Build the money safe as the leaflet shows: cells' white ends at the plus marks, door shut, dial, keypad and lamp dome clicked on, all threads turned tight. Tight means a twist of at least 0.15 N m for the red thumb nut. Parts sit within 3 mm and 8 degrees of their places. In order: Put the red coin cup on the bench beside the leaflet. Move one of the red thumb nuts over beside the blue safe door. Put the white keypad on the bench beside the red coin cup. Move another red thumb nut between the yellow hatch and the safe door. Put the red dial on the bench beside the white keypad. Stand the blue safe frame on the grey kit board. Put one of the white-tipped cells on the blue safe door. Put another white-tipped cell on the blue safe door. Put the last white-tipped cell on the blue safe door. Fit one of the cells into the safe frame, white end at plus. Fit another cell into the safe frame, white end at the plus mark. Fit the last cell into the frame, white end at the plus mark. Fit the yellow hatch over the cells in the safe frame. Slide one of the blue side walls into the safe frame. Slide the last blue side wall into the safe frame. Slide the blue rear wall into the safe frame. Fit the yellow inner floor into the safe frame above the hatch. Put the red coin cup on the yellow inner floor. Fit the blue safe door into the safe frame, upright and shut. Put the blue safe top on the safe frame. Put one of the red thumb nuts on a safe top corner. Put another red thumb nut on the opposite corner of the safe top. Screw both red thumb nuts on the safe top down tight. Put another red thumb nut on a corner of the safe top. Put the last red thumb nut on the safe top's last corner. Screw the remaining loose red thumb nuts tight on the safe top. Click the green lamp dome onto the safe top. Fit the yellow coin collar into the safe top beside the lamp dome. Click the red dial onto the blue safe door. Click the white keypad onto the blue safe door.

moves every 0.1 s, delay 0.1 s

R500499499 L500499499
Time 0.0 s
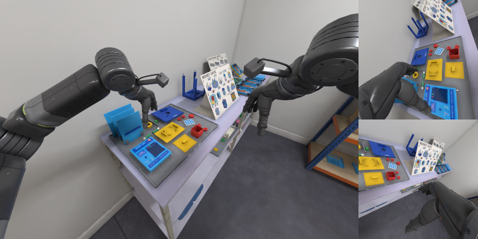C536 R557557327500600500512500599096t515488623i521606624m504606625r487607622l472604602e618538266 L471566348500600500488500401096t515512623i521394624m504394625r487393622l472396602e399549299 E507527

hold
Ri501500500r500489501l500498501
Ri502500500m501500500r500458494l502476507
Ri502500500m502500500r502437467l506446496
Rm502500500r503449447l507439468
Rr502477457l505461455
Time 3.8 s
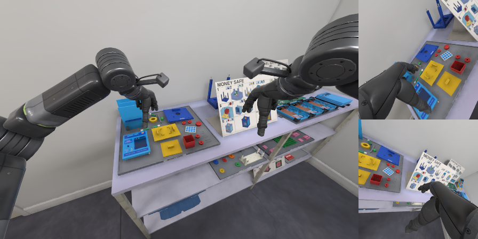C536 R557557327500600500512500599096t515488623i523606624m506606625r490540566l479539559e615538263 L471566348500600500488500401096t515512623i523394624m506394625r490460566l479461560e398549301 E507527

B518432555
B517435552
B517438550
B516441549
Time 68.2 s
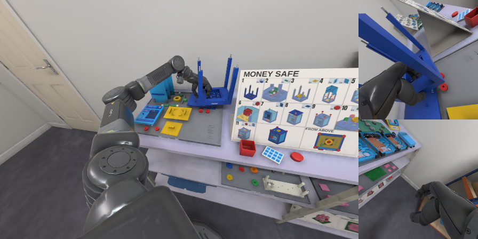C542 R642585221502600498599498486045t515517624i523576625m506577625r490540566l478539560e600540146 L521596400511599509401511504038t513479624i524427625m506426625r490457556l478458551e438560352 E555538

B480469563
B483475552
B487481541
B492488526
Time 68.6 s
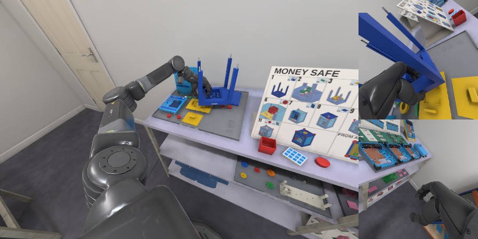C542 R642585222502600498599498486045t515517624i523576625m506577625r490540566l478539560e601540148 L521596400511599509401511504038t513479624i523427625m506426625r490457556l478458551e437561352 E555538

Lt506460484i498521494m499522491 B496494512
hold
hold
hold
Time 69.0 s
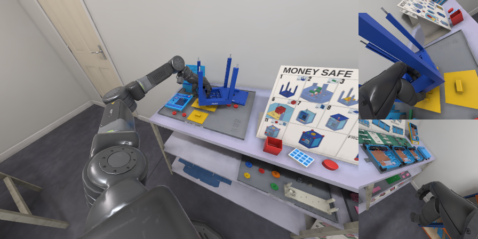C542 R642585221502600498599498486045t515517624i523576625m506577625r490540566l478539560e602540147 L521596400511599509401511504038t514479624i524427625m506426625r490457556l478458551e435561349 E555538

hold
hold
hold
hold
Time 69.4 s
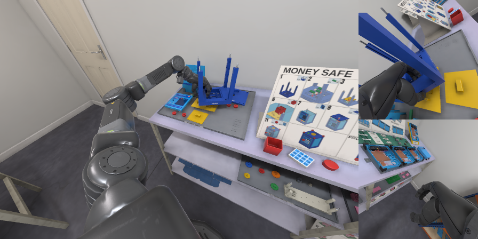C542 R642585221502600498599498486045t515517624i523576625m506577625r490540566l478539560e602540147 L521596400511599509401511504038t514479624i524427625m506426625r490457556l478458551e435560349 E555538

hold
L507498484500506499500
L514499470500512499500
L518500461500516499500
L518500461500516499500
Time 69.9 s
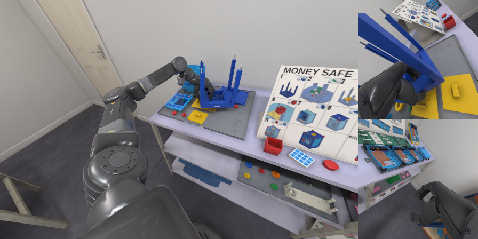C542 R642585221502600498599498486045t515517624i523576625m506577625r490540566l478539560e602540147 L525597391512599508402511517038t515479624i524427625m506426625r490457556l478458551e435561349 E555538

L518500461499517499500
L518500462499516499500
L517501464499515499500
L515503467500514499500
